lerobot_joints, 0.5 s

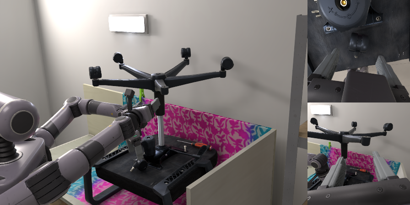R joints 124 13 -103 73 21 11 -92, 539 128 661, 37 93 5, 90 -37 25, 60. L joints 130 61 -123 99 -80 85 -120, 462 383 346, 14 7 -99, 47 -88 0, 84. Torso joints 425. Camera 562 -1002 1027, 0 95 -30, 100 -1 -5
{"right_j1.pos": 124.0, "right_j2.pos": 12.9, "right_j3.pos": -103.5, "right_j4.pos": 73.4, "right_j5.pos": 21.1, "right_j6.pos": 10.8, "right_j7.pos": -92.0, "right_grip.pos": 64, "left_j1.pos": 129.7, "left_j2.pos": 61.5, "left_j3.pos": -123.5, "left_j4.pos": 98.9, "left_j5.pos": -79.9, "left_j6.pos": 85.0, "left_j7.pos": -119.8, "left_grip.pos": 89, "t1.pos": 424.7}

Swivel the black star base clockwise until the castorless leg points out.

{"right_j1.pos": 112.6, "right_j2.pos": 4.7, "right_j3.pos": -89.1, "right_j4.pos": 69.6, "right_j5.pos": 20.8, "right_j6.pos": -9.5, "right_j7.pos": -91.8, "right_grip.pos": 64, "left_j1.pos": 129.2, "left_j2.pos": 60.6, "left_j3.pos": -123.5, "left_j4.pos": 97.2, "left_j5.pos": -78.8, "left_j6.pos": 85.8, "left_j7.pos": -119.9, "left_grip.pos": 89, "t1.pos": 424.8}
